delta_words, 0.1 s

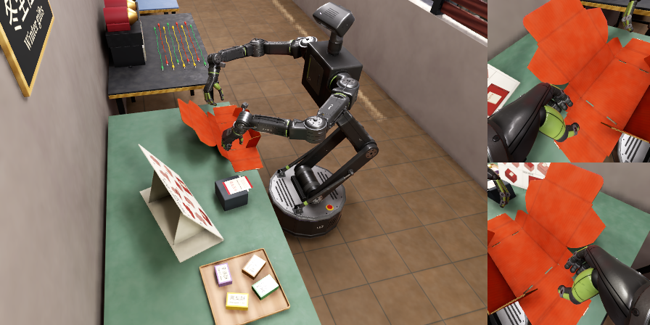R -109 1091 1656, 47 85 -23, -75 24 -62, 36, tips 15 21 124, 21 72 126, 4 72 125, -13 73 122, -28 75 110. L -8 1089 1299, 31 90 30, 95 -25 -20, 36, tips 15 -21 124, 21 -72 126, 4 -72 125, -12 -73 122, -28 -75 110. Base. Camera 1198, 2 68 73, 100 -3 0

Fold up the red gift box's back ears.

R left 18 down 4 away 2 tipnear 1 cw 8 tipright 5 close 6t500504500i500497500m500498500r500497500l500497500 L left 14 down 4 near 11 tipaway 4 ccw 8 tipright 3 close 2t500498500i500502500m500500500r500501500l500501500 B500500500
